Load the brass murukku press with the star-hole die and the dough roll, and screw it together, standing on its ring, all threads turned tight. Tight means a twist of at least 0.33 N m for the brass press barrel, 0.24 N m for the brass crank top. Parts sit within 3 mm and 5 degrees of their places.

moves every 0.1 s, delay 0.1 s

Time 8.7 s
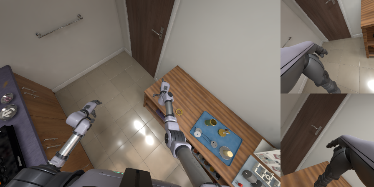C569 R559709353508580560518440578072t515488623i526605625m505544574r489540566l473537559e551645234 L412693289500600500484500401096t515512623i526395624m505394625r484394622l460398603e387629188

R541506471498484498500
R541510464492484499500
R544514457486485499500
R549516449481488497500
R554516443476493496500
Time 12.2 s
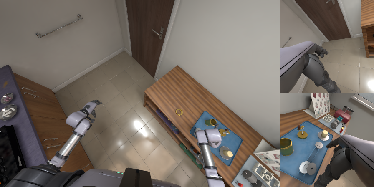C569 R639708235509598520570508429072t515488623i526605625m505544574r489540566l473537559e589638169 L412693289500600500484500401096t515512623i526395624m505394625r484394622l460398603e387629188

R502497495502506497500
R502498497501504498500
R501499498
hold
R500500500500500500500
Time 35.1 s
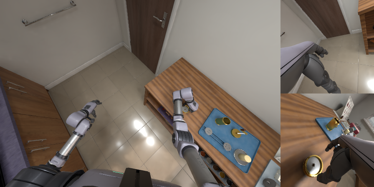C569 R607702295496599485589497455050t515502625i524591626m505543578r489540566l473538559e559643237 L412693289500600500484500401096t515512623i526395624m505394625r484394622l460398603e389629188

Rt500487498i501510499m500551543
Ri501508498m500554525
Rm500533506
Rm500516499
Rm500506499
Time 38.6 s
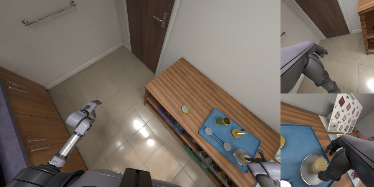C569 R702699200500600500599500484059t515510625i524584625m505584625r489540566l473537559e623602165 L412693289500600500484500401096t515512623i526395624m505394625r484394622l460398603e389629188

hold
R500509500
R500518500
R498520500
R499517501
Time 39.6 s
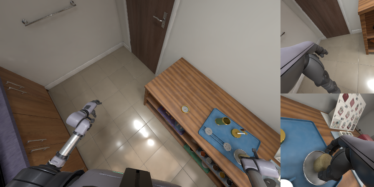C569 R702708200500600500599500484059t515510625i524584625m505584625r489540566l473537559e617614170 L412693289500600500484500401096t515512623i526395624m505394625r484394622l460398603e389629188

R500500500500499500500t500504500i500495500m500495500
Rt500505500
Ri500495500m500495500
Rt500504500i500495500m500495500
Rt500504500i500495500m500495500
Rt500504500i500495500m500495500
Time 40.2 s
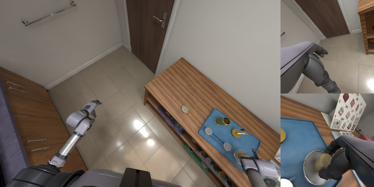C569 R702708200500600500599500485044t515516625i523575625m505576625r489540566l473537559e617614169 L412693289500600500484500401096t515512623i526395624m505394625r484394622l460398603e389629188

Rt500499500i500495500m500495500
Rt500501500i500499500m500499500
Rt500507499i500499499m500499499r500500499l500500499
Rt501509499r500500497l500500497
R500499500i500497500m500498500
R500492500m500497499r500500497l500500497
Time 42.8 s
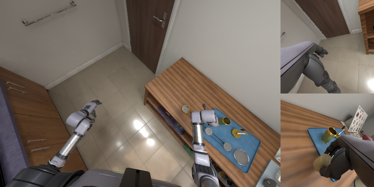C569 R629697274500600500599500484037t515520624i523572625m505572625r488541558l473539554e574650203 L412693289500600500484500401096t515512623i526395624m505394625r484394622l460398603e389629187

R459504541
R462506538
R467508533
R479509521
R491510510
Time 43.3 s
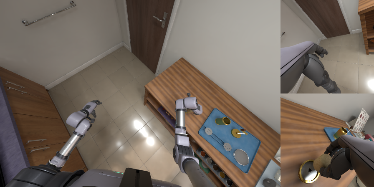C569 R608700295500600500599500484037t515520624i523572625m505572625r488541558l473539554e557649221 L412693289500600500484500401096t515512623i526395624m505394625r484394622l460398603e389629187

R498507502
hold
hold
R499501500
R499503500
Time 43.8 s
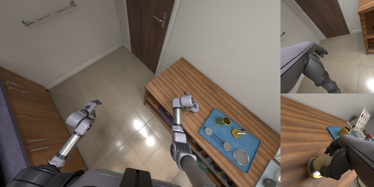C569 R607703296500600500599500484037t515520624i523572625m505572625r488541558l473539554e556649222 L412693289500600500484500401096t515512623i526395624m505394625r484394622l460398603e389629188

R499506500
R500509500
R500509501
R500507500
R500505500
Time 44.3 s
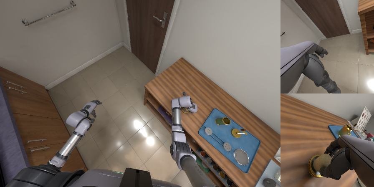C569 R607707296500600500599500484037t515520624i523572625m505572625r488541558l473539554e556649223 L412693289500600500484500401096t515512623i526395624m505394625r484394622l460398603e389629188

R500504500
hold
hold
hold
R500500500t500502500i500498500
R500500500500499500500t500499500i500500501m500499500
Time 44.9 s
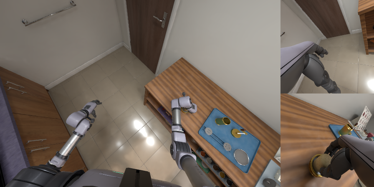C569 R607708296500600500599500484037t515519624i523572625m505572625r488541558l473539554e556649223 L412693289500600500484500401096t515512623i526395624m505394625r484394622l460398603e389629188

Ri500501500m500501500
hold
Rt500499500i500501499m500502500
R500499500i500502500m500502500
R500493500t500495500i501505500m500505500
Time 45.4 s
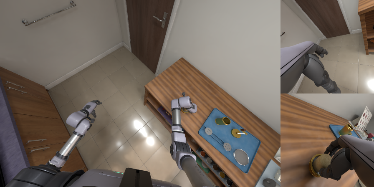C569 R607708296500600500599500485041t515517624i523574625m505574625r488541558l473539554e556649223 L412693289500600500484500401096t515512623i526395624m505394625r484394622l460398603e389629188

R501486499t500492500i501509500m500509500r500499504l500499503
R506480498500496500500t500490500i501511500m500512500r500499505l500499504
R513479495500491500500t500490500i501511500m500511500r500499506l500499504
R528481489500485500500t500494500l500499503
R542483483500481500500
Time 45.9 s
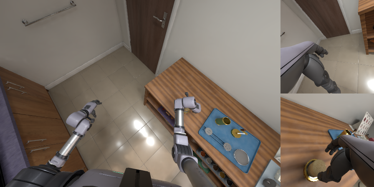C569 R613698294500600500600500498068t515505624i524588625m505588625r489540565l473538558e561650216 L412693289500600500484500401096t515512623i526395624m505394625r484394622l460398603e389629188

R551485479500480500500r500500501
R553488479500480500500
R554490479500480500500
R554492479500481500500
R555493478500481500500
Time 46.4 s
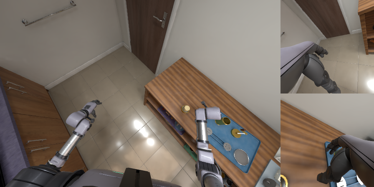C569 R642692282500600500593500536070t515504624i524589625m505589625r489540566l473537559e591643196 L412693289500600500484500401096t515512623i526395624m505394625r484394622l460398603e388629188

R556494477500480500500
R556495477501480500500
R555497478501480500500
R549500481500480500500
R540501484501482500500
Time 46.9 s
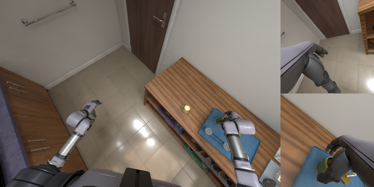C569 R671690271500600499573501569070t515504624i524589625m505589625r489540566l473537559e616621184 L412693289500600500484500401096t515512623i526395624m505394625r484394622l460398603e389629188

R525502490501487500500
R512502495500493500500
R503502499500497500500
hold
hold
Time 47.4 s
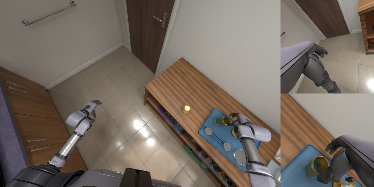C569 R678691268500600500563500578070t515504624i524589625m505589625r489540566l473537559e620617184 L412693289500600500484500401096t515512623i526395624m505394625r484394622l460398603e389629188

hold
R500510500
R500519500
R498520500
R499515500
R500509500
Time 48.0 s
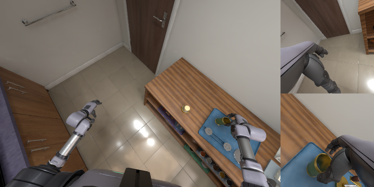C569 R678698268500600500563500578070t515504624i524589625m505589625r489540566l473537559e615623188 L412693289500600500484500401096t515512623i526395624m505394625r484394622l460398603e389629188

hold
hold
hold
Rt500505500i500496500m500496500
R500500500500499500500t500506500i499494500m500495500
Rt500506500i499494500m500495500
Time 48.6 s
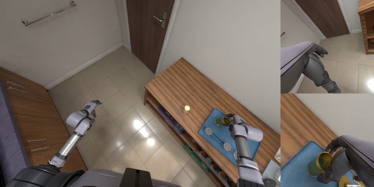C569 R678699268500600500563500578065t515507624i524587625m505587625r489540566l473537559e615624188 L412693289500600500484500401096t515512623i526395624m505394625r484394622l460398603e389629188

Rt500505500i499494500m500495500
Rt500501500i499495500m500495500
Ri500495500m500495500
Ri500499500m500500501
Rt501511500i500496500m500497500r500500499
Rt501522498i499492499m500492498r500500497l500500498
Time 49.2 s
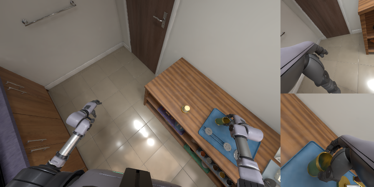C569 R678699268500600500562500578056t515509624i524580625m505581626r489540566l473537559e615624188 L412693289500600500484500401096t515512623i526395624m505394625r484394622l460398603e389629188

Rt502528496i499487499m500488497
Ri499487498r500500497l500500497
Rt502528495i499485498m500487497r500500497
Rl500500498
R500499500i499486498r500500497l500500498
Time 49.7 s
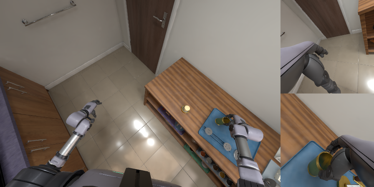C569 R678699268500600500562500578053t514512624i523579625m505580625r489540561l473537556e615624188 L412693289500600500484500401096t515512623i526395624m505394625r484394622l460398603e389629188

R500492500500499500500
R498484501500496500500r500501497l500501498
R490479505500484500500
R478478509500470500500
R465479514500462500500t503528495r500501499l500501498
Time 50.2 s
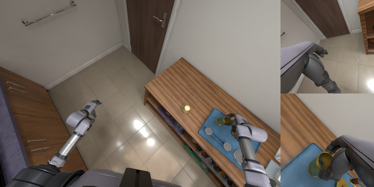C569 R674693269500600499548500588053t514512624i523579625m505580625r488541557l473538553e621615183 L412693289500600500484500401096t515512623i526395624m505394625r484394622l460398603e389629188

R456482518500459500500
R450484521500457501500
R447485522500456502500t504528495r500501499l500501499
R445487523501456502500
R445489522501458501500
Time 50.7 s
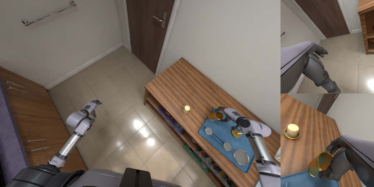C569 R649684279501600499472501596053t515512625i523579625m505580625r488542556l472540551e623613188 L412693289500600500484500401096t515512623i526395624m505394625r484394622l460398603e389629188

R444490523500457501500
R445491523500457501500
R447492523500457501500
R449494521499456501500
R455497518499458501500
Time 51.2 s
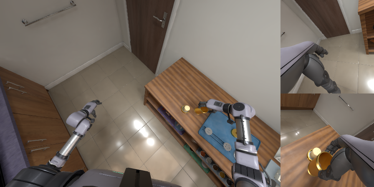C569 R620680290501600500411500546053t515512625i523579625m505580625r488543555l472540551e609629211 L412693289500600500484500401096t515512623i526395624m505394625r484394622l460398603e389629187

R463499515500462501500
R477502510500473500500
R490505505499484500500
R498503501499493500500
R499500501
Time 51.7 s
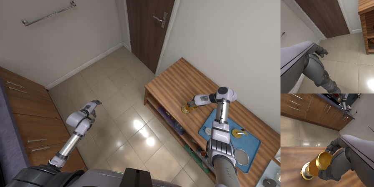C569 R607682295500600500400500497053t515512625i523579625m505580625r488543555l472540551e597633228 L412693289500600500484500401096t515512623i526395624m505394625r484394622l460398603e389629187

Rt501528495
hold
hold
R501501500
R501503501500500499500
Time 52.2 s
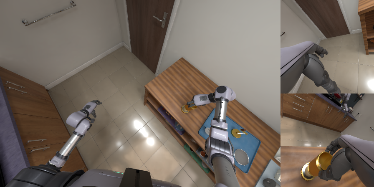C569 R606682296500600500400500496053t514512624i523579625m505580625r488543555l472540551e597633228 L412693289500600500484500401096t515512623i526395624m505394625r484394622l460398603e389629188

R501506501500499499500
R500508500500497500500
R500512500500495500500
R500515500500494500500
R500516501500494499500t504528495
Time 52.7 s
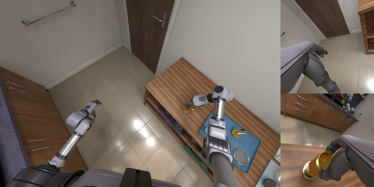C569 R607688296501600500400501491053t514512624i523579625m505580625r488543555l472540551e594633232 L412693289500600500484500401096t515512623i526395624m505394625r484394622l460398603e389629188

R500515501500493499500
R500513500500493500500
R501511500500493500500
R501508500500493500500
R500506501500493499500
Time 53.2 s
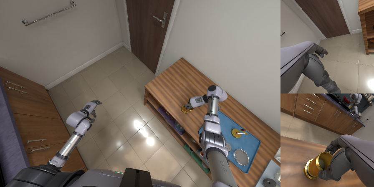C569 R607696296501600500402501478053t515512625i523579625m505580625r488543555l472540551e590632238 L412693289500600500484500401096t515512623i526395624m505394625r484394622l460398603e389629187

R500505501500495499500
R499504500500496500500
R500502500500497500500
hold
hold
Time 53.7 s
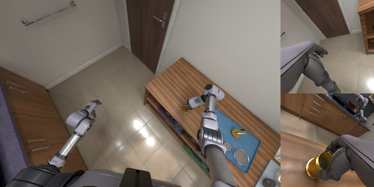C569 R607698296501600500405501470052t516512625i523579625m505579625r488543555l472540551e588631241 L412693289500600500484500401096t515512623i526395624m505394625r484394622l460398603e389629188

Rt501528495
R500500500500502500500
R500501499500510501500
R499501498500520501500
R499502498500534500500
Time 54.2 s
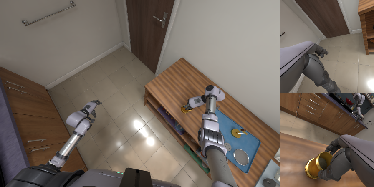C569 R607698296501600500401501486052t514512624i523579625m505580625r488543555l472540551e591633236 L412693289500600500484500401096t515512623i526395624m505394625r484394622l460398603e389629188

R499504498500546500500
R500504498501552500500
R500505498501553501500
R500505498500553501500
R500505498500554500500
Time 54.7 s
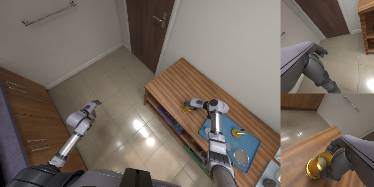C569 R606698296500600499430501571052t514512624i523579625m505580625r488543555l472540551e596640207 L412693289500600500484500401096t515512623i526395624m505394625r484394622l460398603e389629188

R500506498501553500500
R500506497501554500500
R500506497500554499500
R500506498500553499500
R500506497500553499500
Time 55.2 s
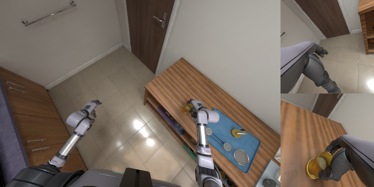C569 R607698296499600500521500598052t514512624i523580625m505580625r488543555l472540551e579648194 L412693289500600500484500401096t515512623i526395624m505394625r484394622l460398603e389629187

R500506497499554499500
R500506497499553499500
R500506497499554499500
R500506497499553499500
R500506497498554499500
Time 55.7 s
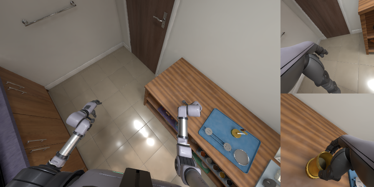C569 R607698296499600501594500533052t515512624i523579625m505579625r488543555l472540551e558652209 L412693289500600500484500401096t515512623i526395624m505394625r484394622l460398603e389629187

R500506497498553500500
R499505497499552500500
R499505497499553500500
R499505497498553500500
R499505496498547500500
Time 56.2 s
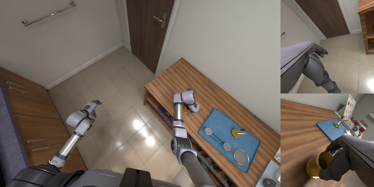C569 R607698296500600502579501439052t514512624i523579625m505580625r488543555l472540551e558644234 L412693289500600500484500401096t515512623i526395624m505394625r484394622l460398603e389629187

R499505496498537500500
R499504496498522500500
hold
hold
R499505497
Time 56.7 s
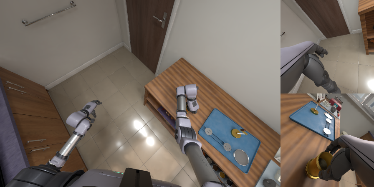C569 R607698296501600500554500416052t514512624i523579625m505579625r488543555l472540551e562640242 L412693289500600500484500401096t515512623i526395624m505394625r484394622l460398603e389629187

Rt504528495
hold
Rt503521497i499490499m500491498
R499503497t501507500i500497500m500497500
R500502498t499500500i500501500m500501500
R500501498t499500500
R500500499500499501500t499500500i500501500m500501500
